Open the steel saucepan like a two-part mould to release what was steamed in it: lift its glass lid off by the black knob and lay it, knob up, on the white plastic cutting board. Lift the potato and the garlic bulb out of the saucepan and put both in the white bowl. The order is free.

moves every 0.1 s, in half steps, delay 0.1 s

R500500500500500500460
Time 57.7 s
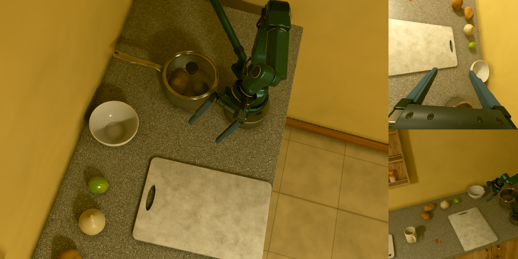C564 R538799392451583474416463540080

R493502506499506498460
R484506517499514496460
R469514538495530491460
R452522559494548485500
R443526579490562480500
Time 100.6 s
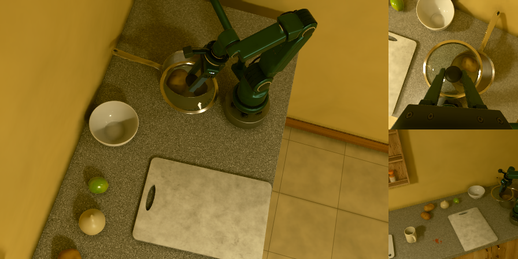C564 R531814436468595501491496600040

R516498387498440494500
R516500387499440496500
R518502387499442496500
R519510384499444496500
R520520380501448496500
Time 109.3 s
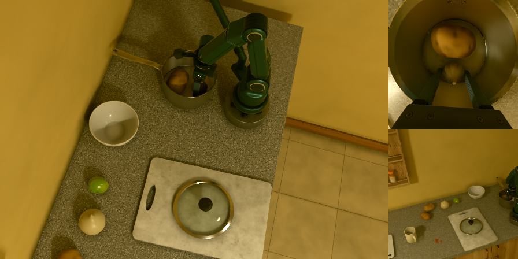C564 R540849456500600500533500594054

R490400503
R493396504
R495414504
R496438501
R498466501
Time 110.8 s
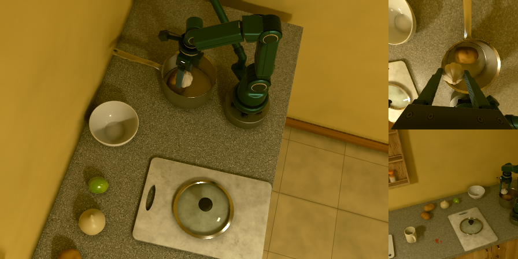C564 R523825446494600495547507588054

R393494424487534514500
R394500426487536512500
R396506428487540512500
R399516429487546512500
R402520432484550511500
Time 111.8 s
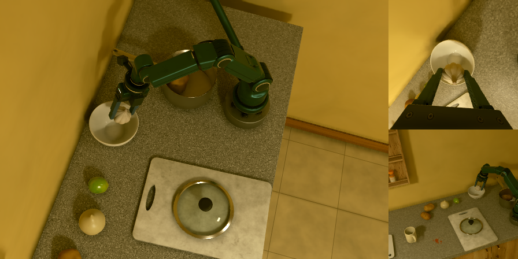C564 R478830416472595488588530537054

R452512470493526506500
R473506485497514503500
R488502493
hold
R500498500499500502500
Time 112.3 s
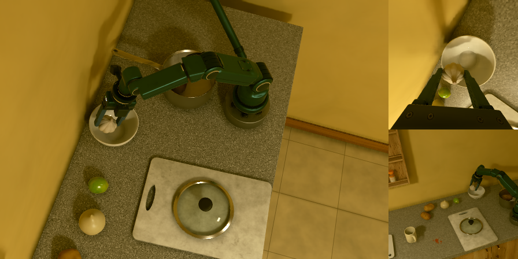C564 R470832410468594489592534522054

hold
hold
R500500500
R500502500
R500514500
R502530499
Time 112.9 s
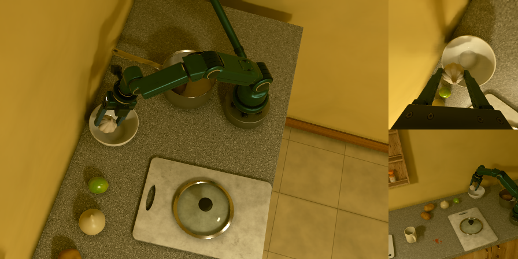C564 R470832410467594489591535521054

R504552499
R504570499
R504572499
R504562501
R502540499
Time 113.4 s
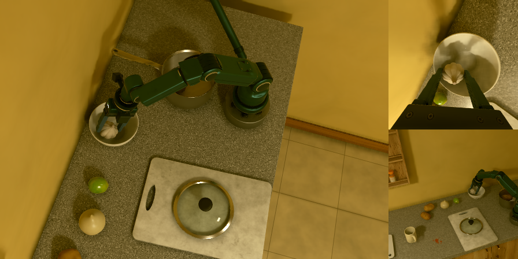C564 R471844410467594489591535522054

R502524499
R500510500
R500506500499500498508
hold
R500500500
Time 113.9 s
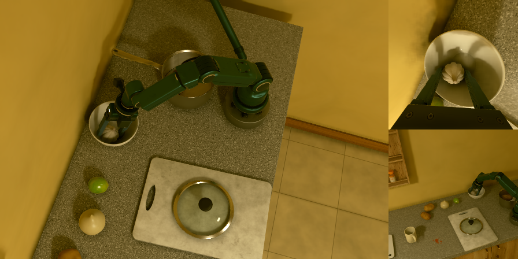C564 R471850410467594489591534521061

hold
R500500500
hold
hold
R502486501
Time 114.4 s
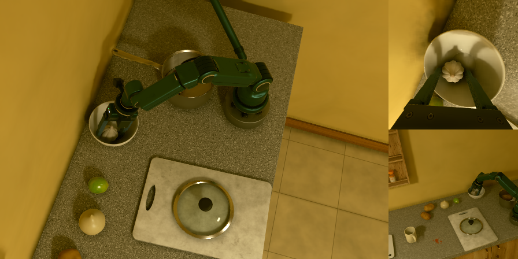C564 R471849410468594489592534521062

R507468502
R517442510502502499500
R528426519501504498511
R546426539501508498500
R562436557501510496500
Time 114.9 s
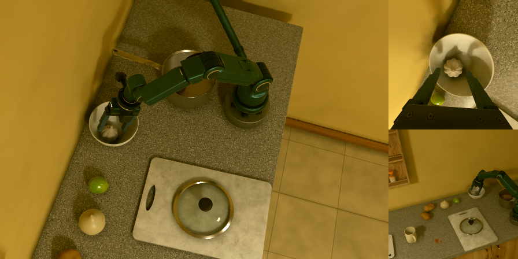C564 R474841412468594489592534521073

R575448574502514493500
R584458582504518493500
R587466587504520493500
R590472589504522493500
R590480591502528491500
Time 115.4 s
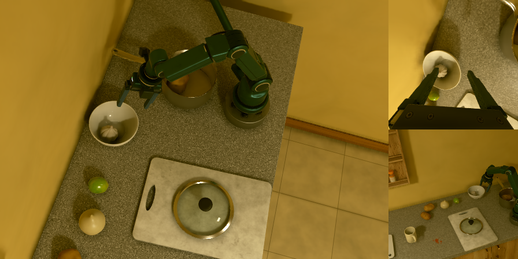C564 R490829427470595494595530511073

R591490593502532491500
R593502594502536491500
R593508594502538491500
R590512589502540491500
R584512582502538491500
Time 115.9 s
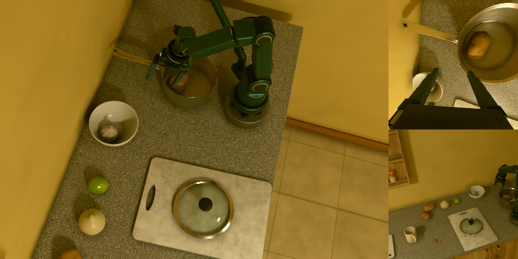C564 R511827447475597501596525488073

R566510564502530493500
R547506547503520495500
R524504526
R510502512501506498500
hold
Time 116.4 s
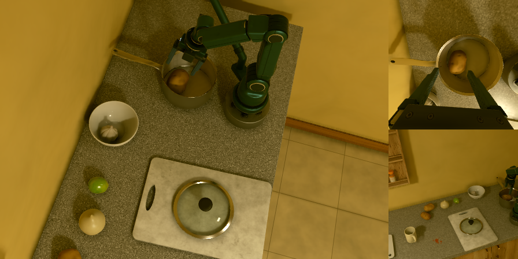C564 R524828461479598506592522468073

hold
R500500500
R500502500
R500512500
R500526500
